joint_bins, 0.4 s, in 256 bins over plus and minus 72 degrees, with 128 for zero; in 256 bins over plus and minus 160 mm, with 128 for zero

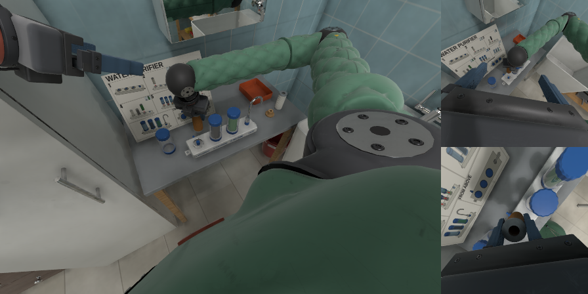R joints 71 61 -82 139 64 -102 -50, 540 -264 176, 18 -23 -96, -80 -59 0, 38. L joints 115 42 -89 144 76 -44 -128, 463 -74 504, 30 -75 -59, -93 -38 0, 110. Torso joints 719. Camera 117 -44 665, 43 -34 -83, -62 -79 0

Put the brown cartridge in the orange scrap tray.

129 143 132 119 129 138 102 0 128 128 128 128 128 128 128 255 128
